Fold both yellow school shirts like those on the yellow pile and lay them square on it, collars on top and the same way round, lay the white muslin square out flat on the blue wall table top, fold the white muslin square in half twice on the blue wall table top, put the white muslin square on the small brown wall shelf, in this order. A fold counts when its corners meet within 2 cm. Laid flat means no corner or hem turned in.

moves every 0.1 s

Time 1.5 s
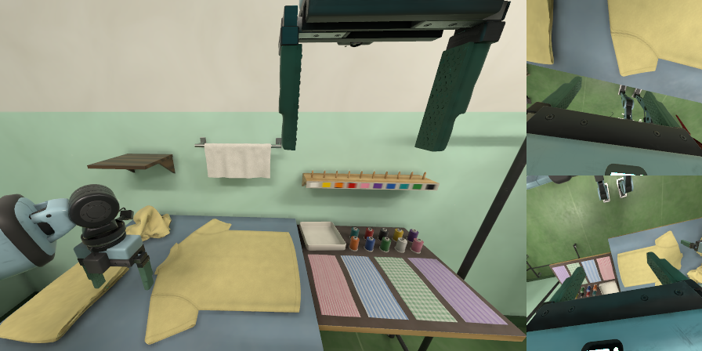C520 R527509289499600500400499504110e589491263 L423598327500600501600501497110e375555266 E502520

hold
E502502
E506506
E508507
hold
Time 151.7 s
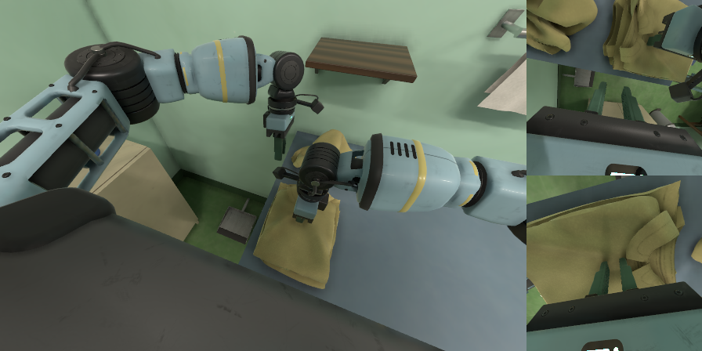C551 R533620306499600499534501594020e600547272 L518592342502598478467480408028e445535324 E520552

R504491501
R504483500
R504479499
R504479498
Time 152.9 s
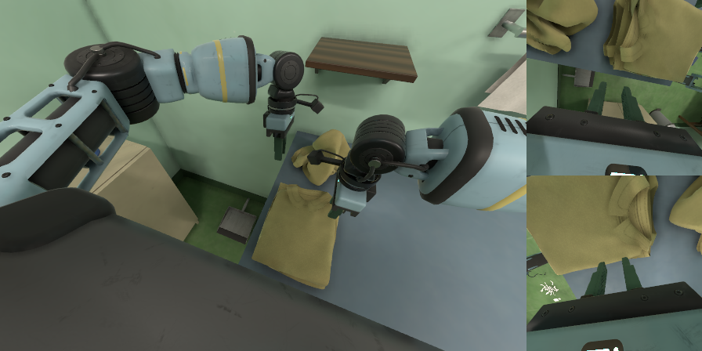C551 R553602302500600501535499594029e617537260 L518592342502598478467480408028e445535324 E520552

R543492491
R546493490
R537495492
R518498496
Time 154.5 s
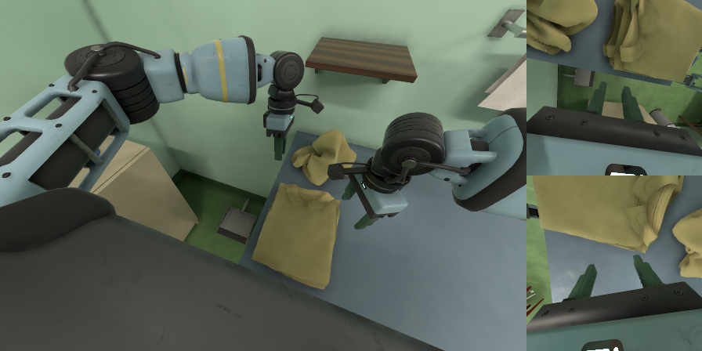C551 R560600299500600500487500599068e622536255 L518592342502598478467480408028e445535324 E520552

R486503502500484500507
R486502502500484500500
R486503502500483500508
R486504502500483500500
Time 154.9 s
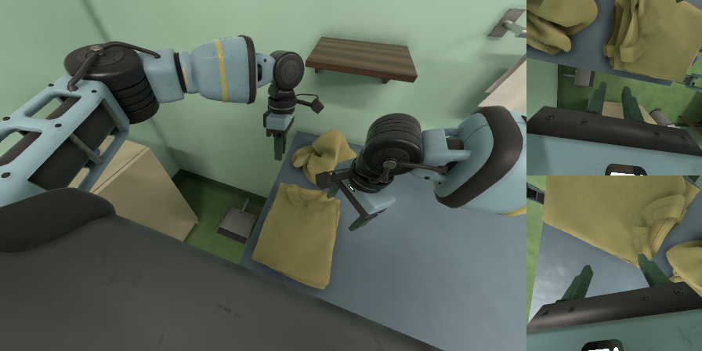C551 R554601300500600500462500593083e618537259 L518592342502598478467480408028e445535324 E520552

R487504502500484500507
R487503502500484500500
R487504502500484500508
R486505503500483500500
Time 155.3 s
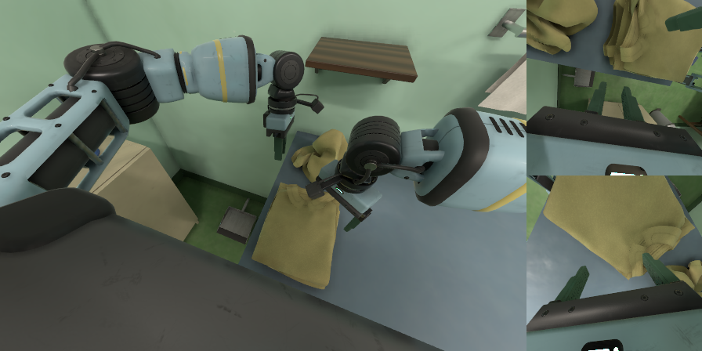C551 R548602301500600500440500580098e613538263 L518592342502598478467480408028e445535324 E520552

R487505503500483500508
R487505502500484500500
R487505502500484500500e489500508
R486507503500485500500
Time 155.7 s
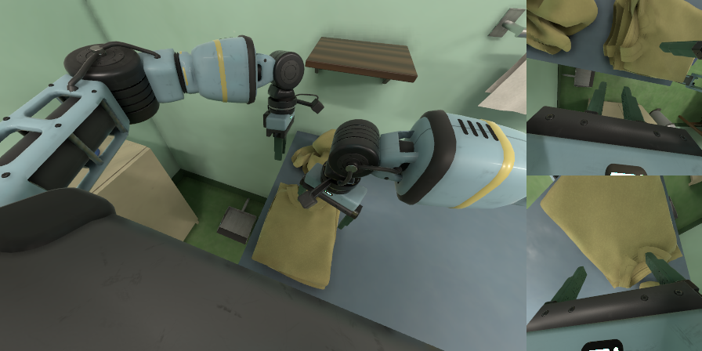C551 R542605302500600500422500563106e609539267 L518592342502598478467480408028e445535324 E520552

R485508503500487500503
R484511503500488501500
R485513503500488501500
R488514503500488500500
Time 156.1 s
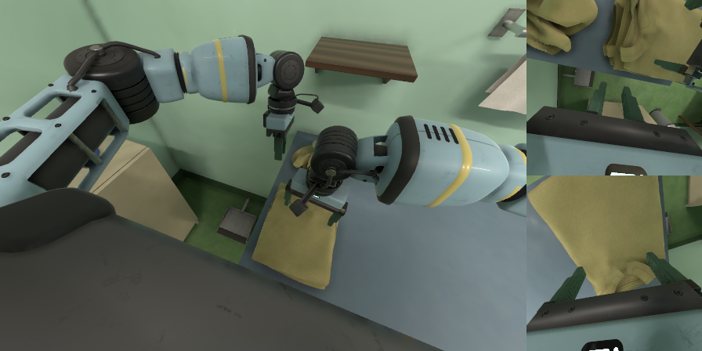C551 R535609304500600500411500546109e603542270 L518592342502598478467480408028e445535324 E520552

R492514502500489500500
R496515501500494500500
R499515500500498500500
R500516500
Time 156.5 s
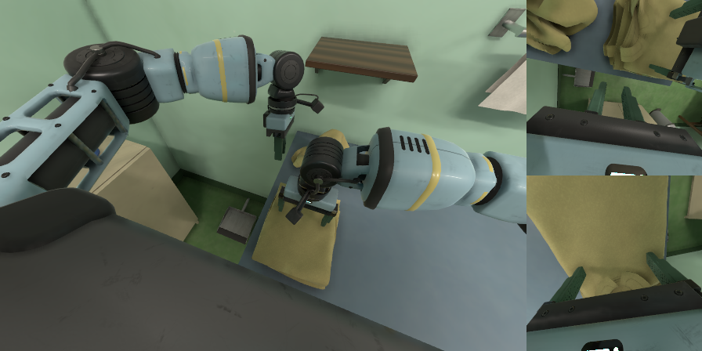C551 R533616304500600500407500537109e601546272 L518592342502598478467480408028e445535324 E520552

R500515500
R500512500
R500508501
R501506502
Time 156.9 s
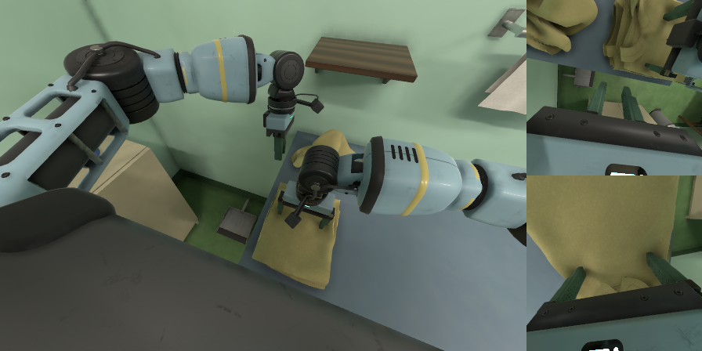C551 R533620304500600500407500537109e600548272 L518592342502598478467480408028e445535324 E520552

R502506504
R503505508
R505505511
R506505512
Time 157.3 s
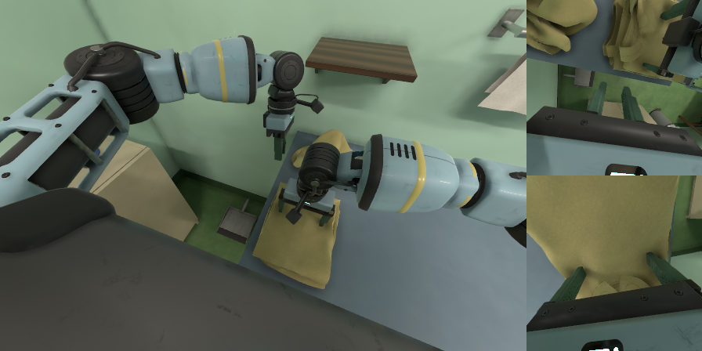C551 R534620307500600499407500537109e600549272 L518592342502598478467480408028e445535324 E520552

R505505512
R504505510
R504504508501500500497
R503500505
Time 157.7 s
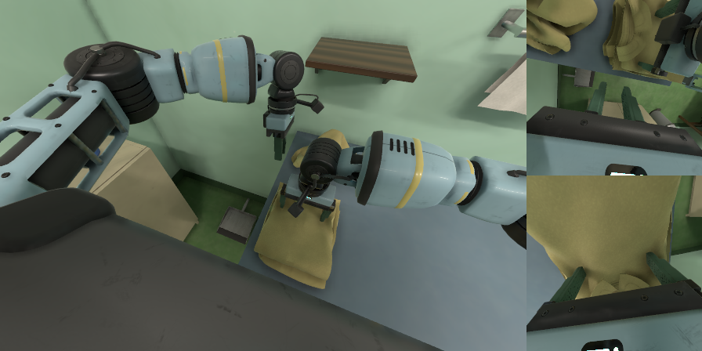C551 R535620310499600500407500536109e600549272 L518592342502598478467480408028e445535324 E520552

R503495503501500499493
R502487502
R502480500500500500497
R502478499
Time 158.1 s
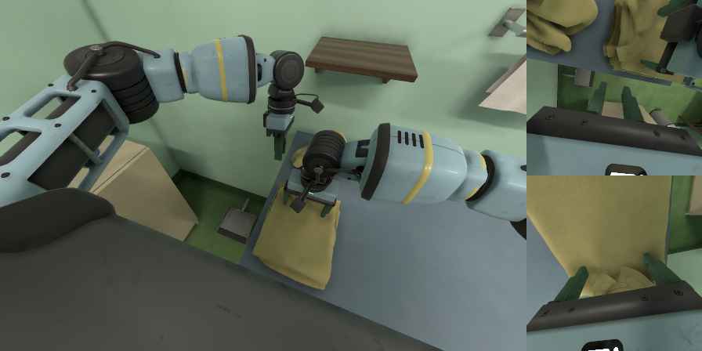C551 R536615310500600500407500536099e600546272 L518592342502598478467480408028e445535324 E520552

R503479499500500500491
R506483498
R510486498500500500490e508488495
R516487497
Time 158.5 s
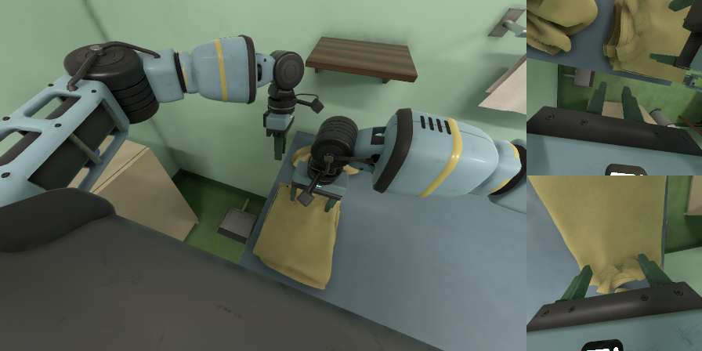C551 R538607310500600500407500536080e603541270 L518592342502598478467480408028e445535324 E520552

R523488495500501500490
R529489493
R535489493500500500490
R540491491
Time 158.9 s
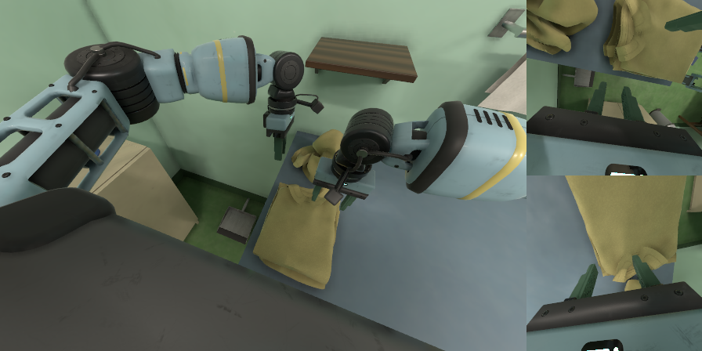C551 R551602307500600501407500537060e613538263 L518593342502598478467480408028e445535324 E520552

R544492490499500500491
R548492490
R547493490e527496469
R529497493e516496480
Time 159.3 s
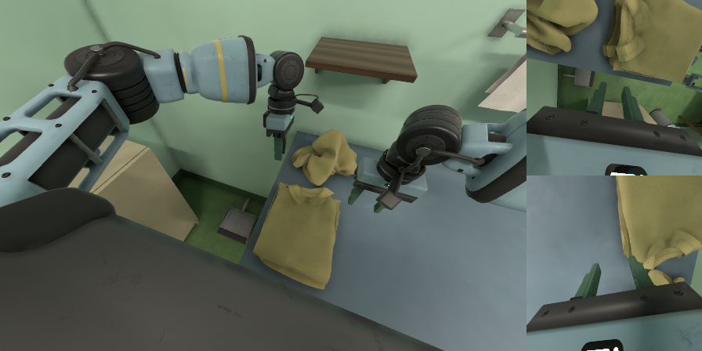C551 R571599303500600500407500537051e626536250 L518592342502598478467480408028e445535324 E520552

R510499498
hold
hold
hold
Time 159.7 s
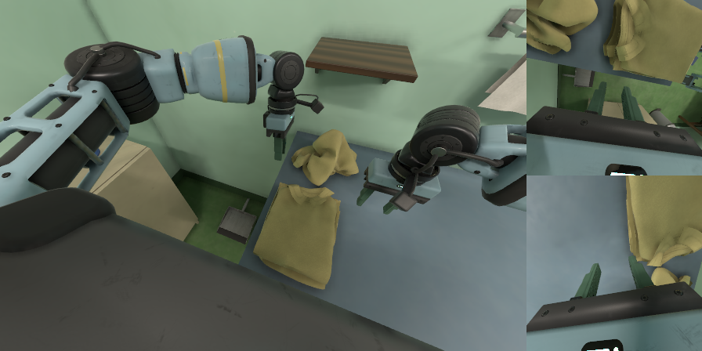C551 R574599302500600500407500537051e628536248 L518593342502598478467480408028e445535324 E520552

hold
R499500500
R498500499 L498500499 B502499500
R497500498 L496500498 B503497500
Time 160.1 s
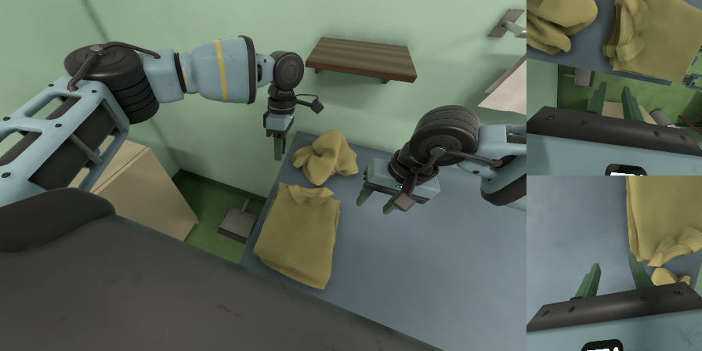C551 R573598302500600500407500537051e628536249 L518592342502598478467480408028e445535324 E520552

R496501498 L496500498 B504496500
R494501496 L495500496 B506496499
R492500495 L492500495 B507495499
R491500495 L490500495 B508494500
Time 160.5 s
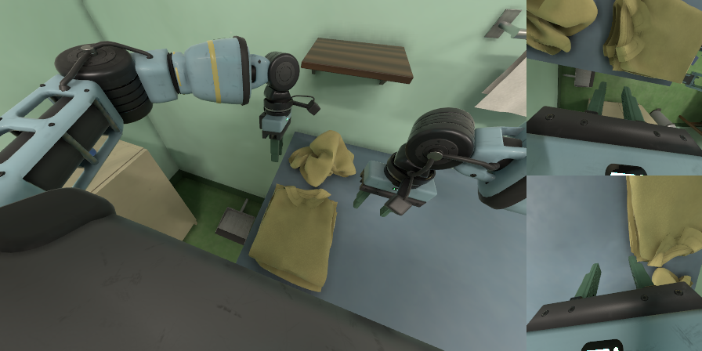C551 R570599301500600500407500537051e627536249 L515592340502598478467480408028e441535324 E520552

R490500494 L490500494 B509493500
R489500493500499500500 L489500493 B511493499
R489500493 L488500492 B511492499
R488500493 L487500493 B512491499
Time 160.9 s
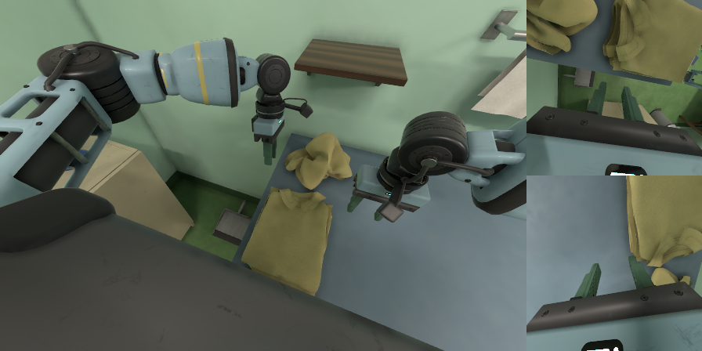C551 R566599298500600500407500536051e626536251 L510592337503598478467480408028e435535324 E520552

R487500492 L487500491 B512491499
R486501491 L487500491500499500500 B513491499
R486501491 L485500491 B513491499
R486500492 L485500491e484496497 B513491499
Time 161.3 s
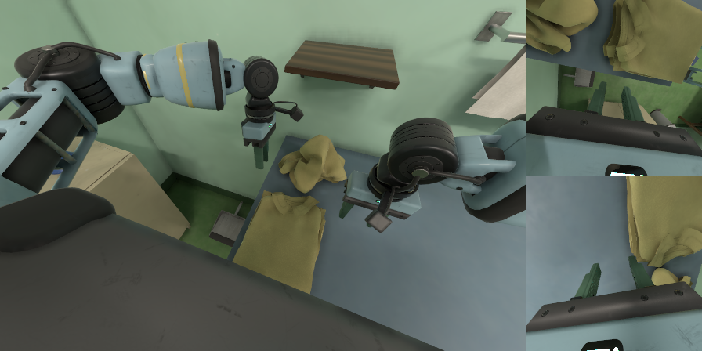C551 R560599294500600500407500536051e624536253 L504592333503598479468481407028e428535323 E520552

R486500492 L486500491 B513491499
R487499491 L487500491 B513491499
R488499492 L487500492 B512491500
R488500493e495496505 L487500493 B511491500
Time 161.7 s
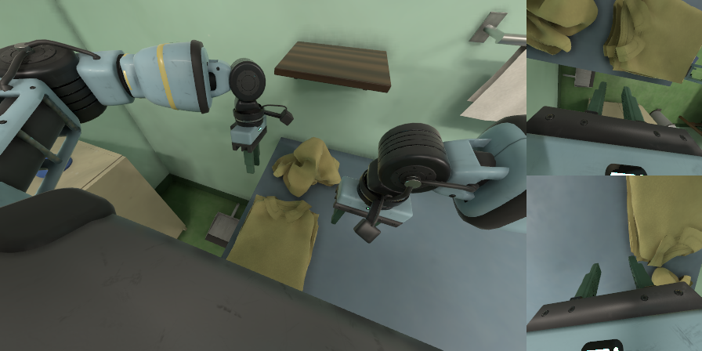C551 R554598290500600500407500536051e622536255 L498592329503598479468481407028e422534321 E520552

R488500493500499500500 L488500493 B510492499
R490500493 L490500493 B510493499
R491501494 L490500493 B509494499
R492500495 L492500495 B508495500
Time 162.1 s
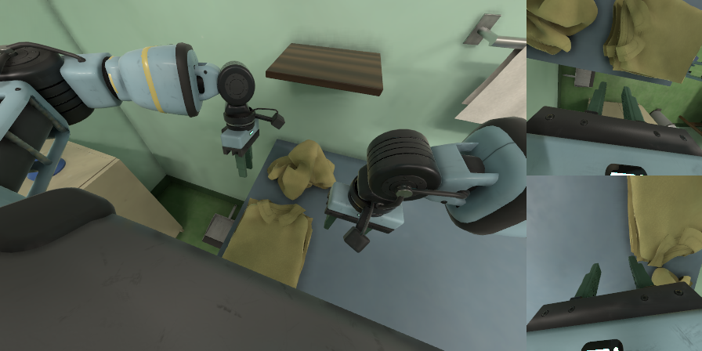C551 R549599288500600500406500535051e619535257 L493593326503598479468481407028e417534320 E520552

R493500496 L493500496 B506495500
R494500497 L494500496 B505496500
R496500497 L496499497 B503497499
L498499499 B502499499
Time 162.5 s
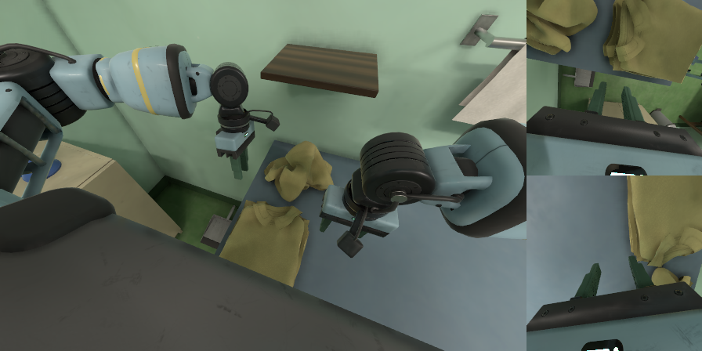C551 R547599286500600500406500535051e618535259 L491592325503598479468481407028e414534319 E520552

L499500499
R499500500
hold
hold
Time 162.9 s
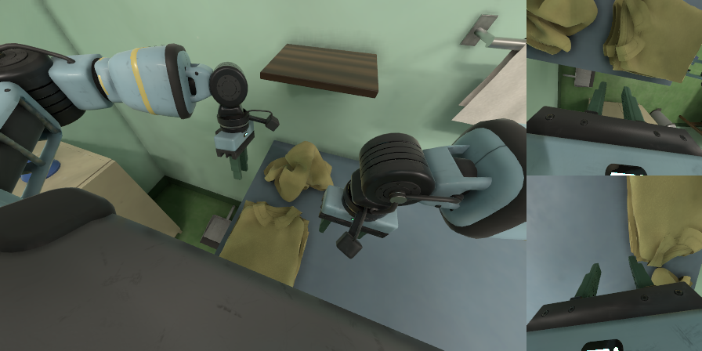C551 R547599286500600500406500535051e618535259 L491592325503598479468481407028e414534319 E520552

R505501504500507500500 L500503501501494501503
R509502508500515500497 L500507502502488502504
R510503510500517500500 L500509502503486502500
R510503511500517500500 L500508502503487502500
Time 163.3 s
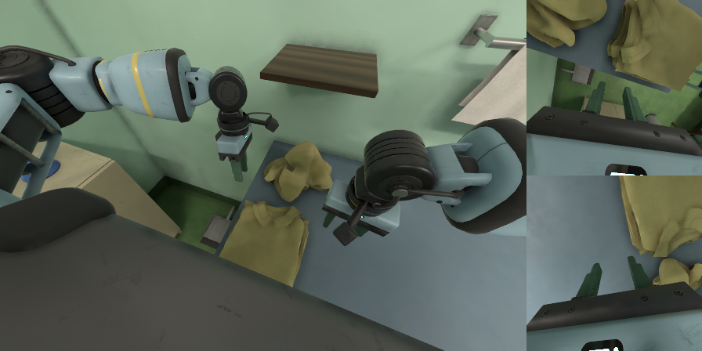C551 R550599289500600500414500551048e619536258 L491595325504598482482483403032e413535319 E520552

R510503511500517500500 L500508503503487502500
R509504510500517500500 L501508504503486502500
R508504511500517500500 L501508504503486502503
R508504511500517500497 L501508505503486502500
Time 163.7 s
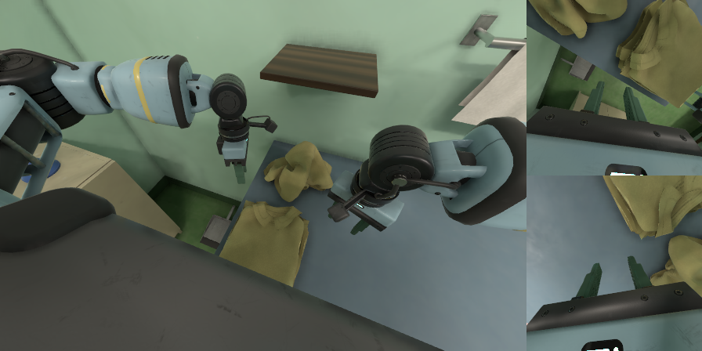C551 R554601294500600500430500572048e620537257 L491598327504599487503487401035e413536319 E520552

R508504512500517500500 L501508505503486502500e503499501
R508505512501517500500e500499500 L501508505502487502500e504499501
R507505512501517500500 L501508506502487502500e503500501
R507504513500517500500 L502508506503486501500e504499501
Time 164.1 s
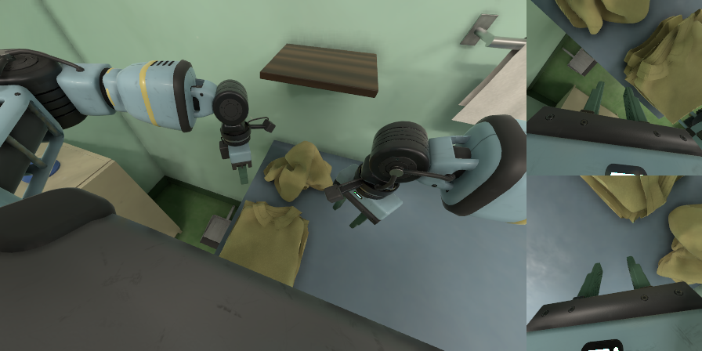C551 R557603299500600500451500587045e621537257 L491602329503600491523491403035e414535319 E520552

R507506512500517500500 L501509506503486502503e502501501
R507505513500517500497 L501508506503487502500e505503502
R506505514500517500500 L502508507503487502500e505502502
R505505513500517500500 L502508507503486502500e506501502
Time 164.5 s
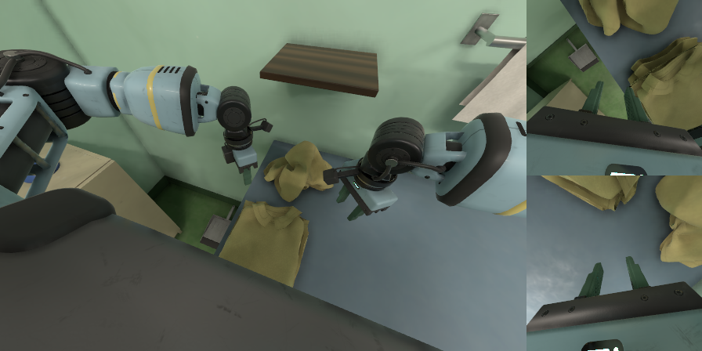C551 R560605304500600499475500597042e620539258 L492605332502600496543496410038e416536320 E520552

R505505513501517500500 L502508507503486502500
R506506514501517500500 L501509506502486502500
R505506514500517500500 L502509506501486501500
R504507514500517500497 L503509507501485500503
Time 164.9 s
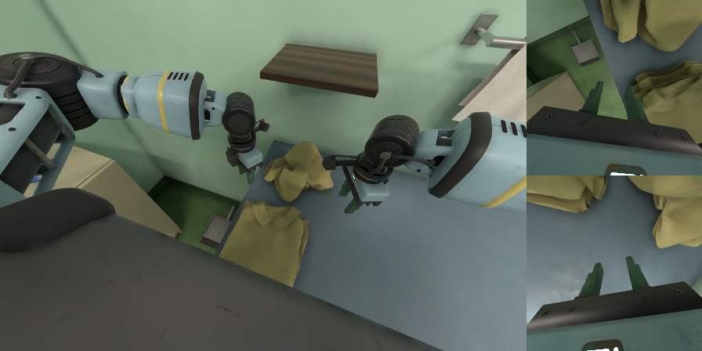C551 R562608310500600500502500600042e618540259 L493609335500600500562500421038e419537321 E520552

R504507514500517500500 L504509507500484500500
R504507514500517500500 L505509507500484500500
R503508514500517500500 L507509508500485500500
R503509515500517500500 L508509509500485500500
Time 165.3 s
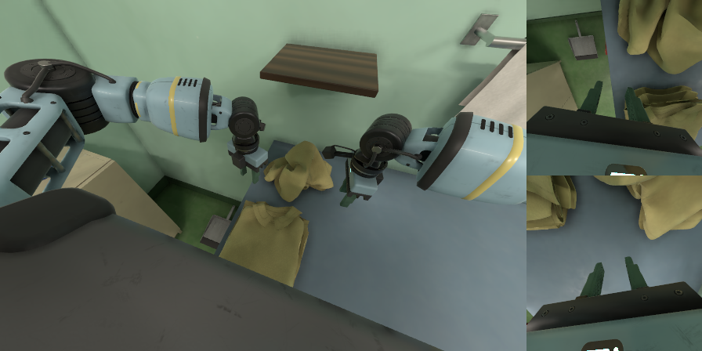C551 R564611317500600500527500596039e616543262 L495613338500600500579500438041e422540322 E520552

R503509516500517500500 L508509510500484500500e513501503
R502508517501516500500 L508508511501484501500e514501503
R502508518501516500500 L509507512501485500500e514504503
R502508519500517500500 L510507513500485500500
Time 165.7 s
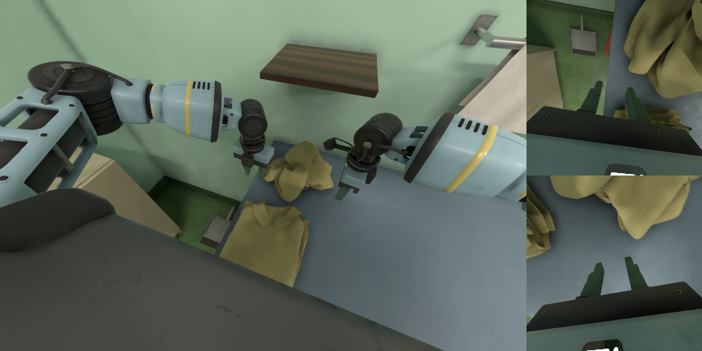C551 R565615324500600500551500586039e612545265 L499617343500600500591500459041e427541323 E520552

R501507522500516500500 L512506517500487500500
R498507526500514500500 L516505520500489500500
R496507530500513500500 L518505524500490500500
R494506531501512500500 L519505525501491500500
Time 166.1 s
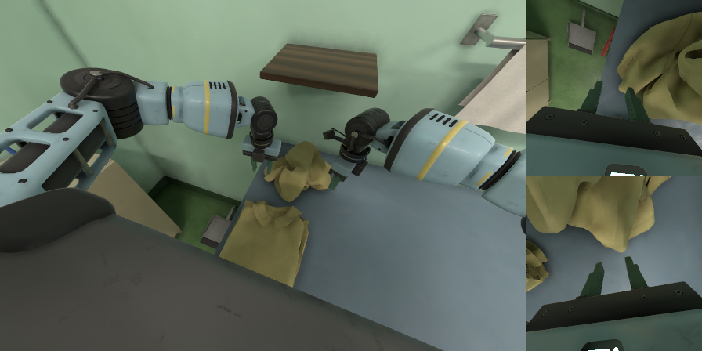C551 R565618335499600499569501572039e603548270 L505619352500600499597500476041e436544324 E520552

R496503520501507499500 L512502517
L504501505
R500500500
L500500499500500500500
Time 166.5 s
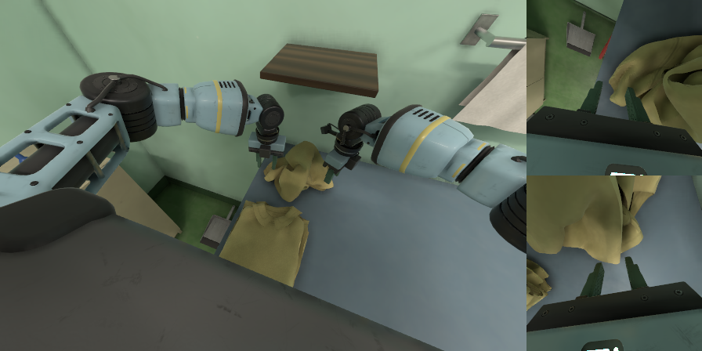C551 R564619340500600500574500568039e598549273 L509620356500600500598500480041e441545324 E520552

hold
hold
hold
hold
L499500500
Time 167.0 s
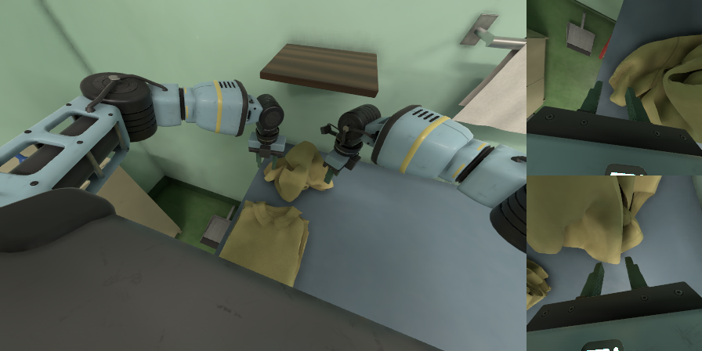C551 R563619340500600500573500568039e598549273 L508620356500600500598500480041e441545324 E520552

hold
hold
hold
R501504500500500500497 L500503500
R501508500 L500507500500500500497
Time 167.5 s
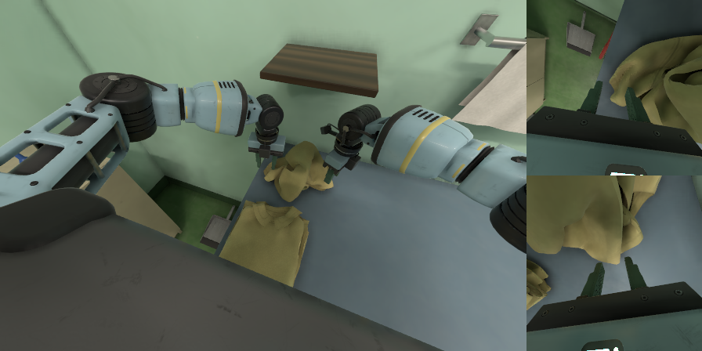C551 R564619340500600500573500568036e598550273 L508620356500600500598500480041e441546324 E520552

R501512499 L500510500
R501513499 L500511500
R501514499 L500512500e501503499
R501513499500500501496 L500512500e502502499
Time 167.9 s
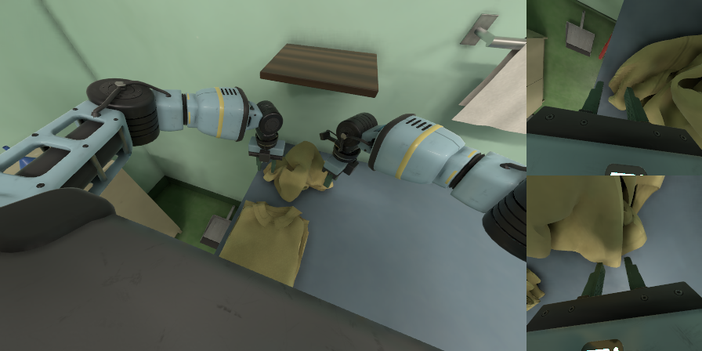C551 R564625340500600500573500568036e597553273 L508625356500600500598500480038e441548324 E520552

R501512499 L500510500
R501510500 L500508500500500500497
R501506500 L500504500
L500502500
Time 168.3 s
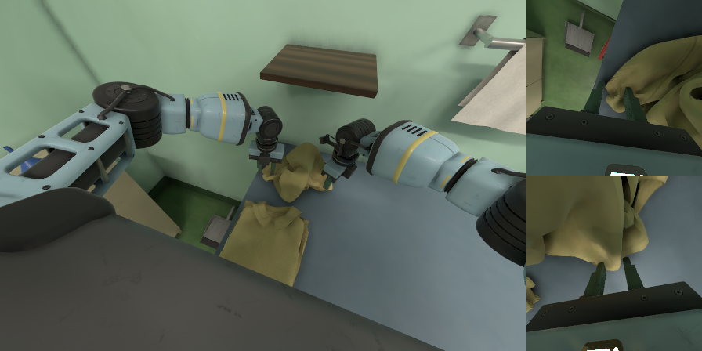C551 R565628340499600500573500568032e597555273 L508628356500600500598500480035e442550324 E520552

hold
hold
hold
hold
R500500501500500499468 L499502500500500500490
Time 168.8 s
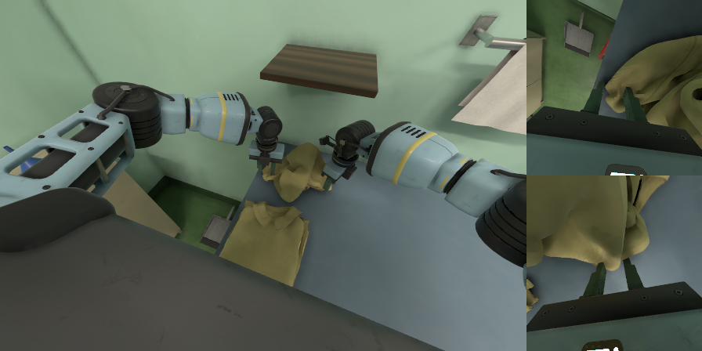C551 R565629340499600500573500568032e597555273 L508628356500600500598500480035e442550324 E520552

L499502500500500500490
L500501500500500500490
R500501500 L500501500500500501497
hold
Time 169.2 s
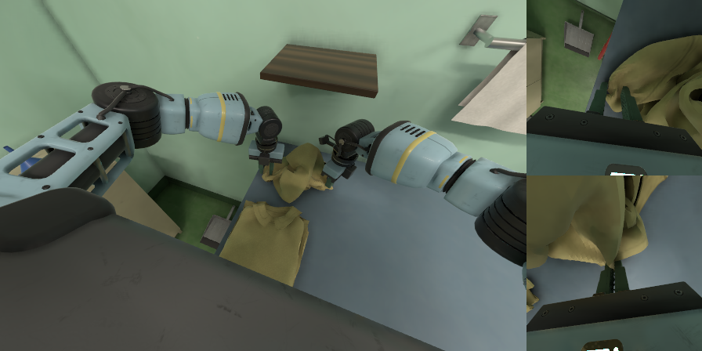C551 R565629340500600500573500568004e597555273 L508628356500600500598500480022e442550324 E520552

hold
L499502500500500500490
hold
L499502500500500500497
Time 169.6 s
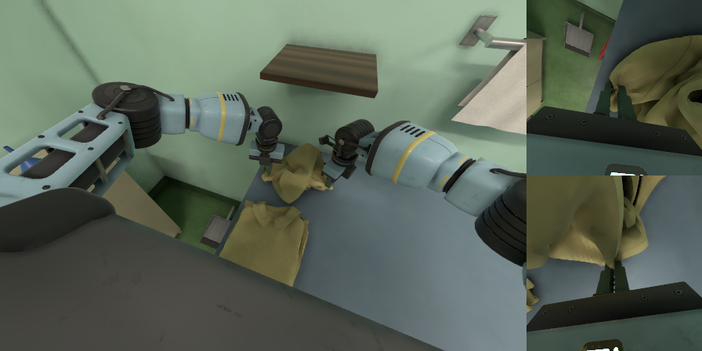C551 R565629340500600500573500568004e597555273 L508628356500600500598500480013e442550324 E520552

hold
hold
L500501500499500501495
L500501500499500501495
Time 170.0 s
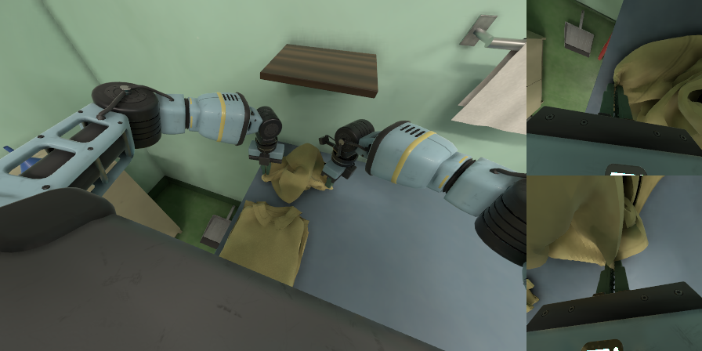C551 R565629340500600500573500568004e597555273 L508628356500600500598500480003e442550324 E520552

L500502500500500500500
hold
hold
hold
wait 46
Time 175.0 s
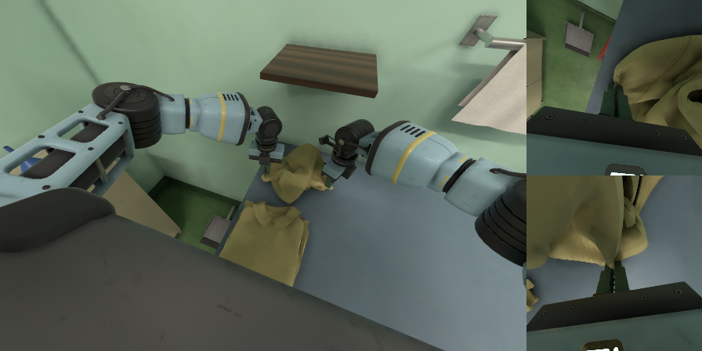C551 R565629340500600500573500568004e597555273 L508628356500600500598500480003e442550324 E520552

R505496498500497500500 L500499500
R509490496500494500500 L500496500
R512487495500494501500 L500494500
R513487494500494501500 L500494500
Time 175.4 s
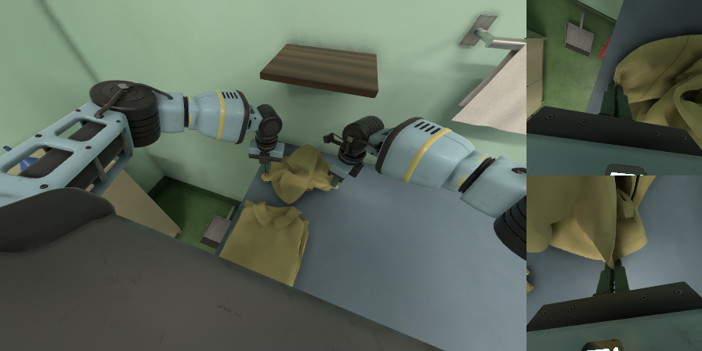C551 R569625338500600500568500573004e601553271 L508627356500600500598500480003e442549324 E520552

R514488493500493500500 L500494500
R514489493500493500500 L501495501
R515491493499493500500 L501496501
R516492493499493500500 L501496500
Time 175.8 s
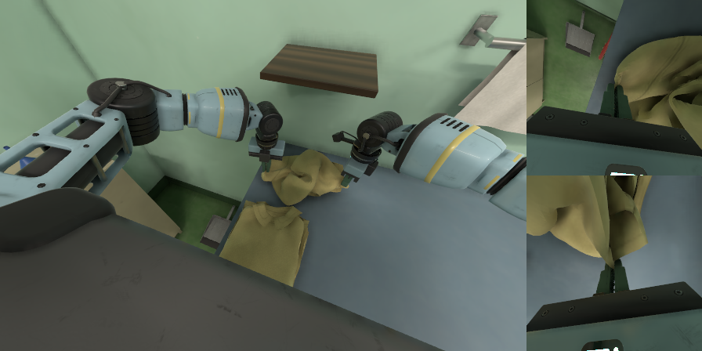C551 R575620335500600500560500580004e607550268 L508625356500600500598500480003e441548324 E520552

R517492492500493500500 L500496500
R519492492500493500500 L500496500
R520494491500493500500 L501497499
R521494491500493500500 L501497499
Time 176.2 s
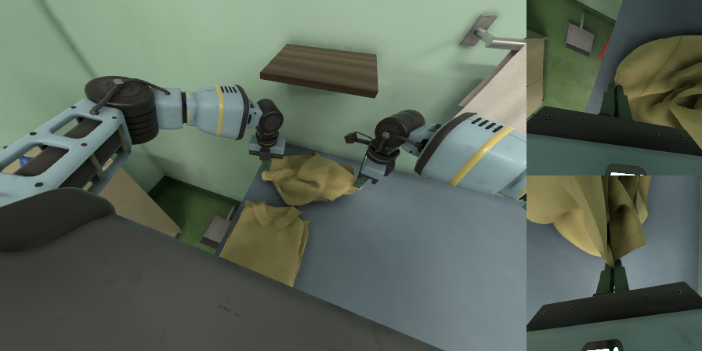C551 R583617331500600500551500586004e614548263 L509623356500600500598500480003e441547324 E520552

R522494490500492500500e515492488 L501497499
R522494490500492500500 L501497500
R523495490499493500500 L502498500
R525496489499493500500 L502498499
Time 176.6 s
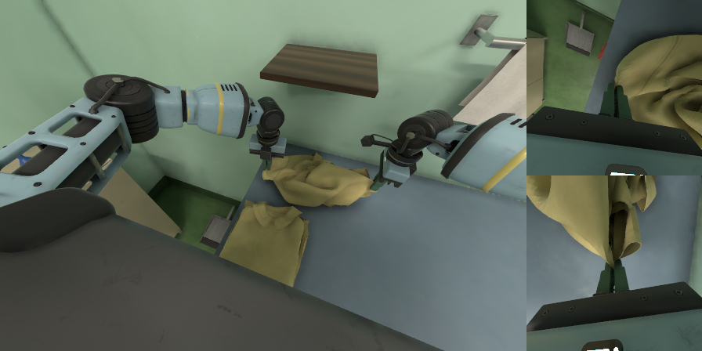C551 R593614327500600500541500591004e620545257 L509622355500600500598500480003e441546324 E520552

R526497489500493500500 L502499499
R524498489500494500500 L502499500
R515499493500496500500
hold
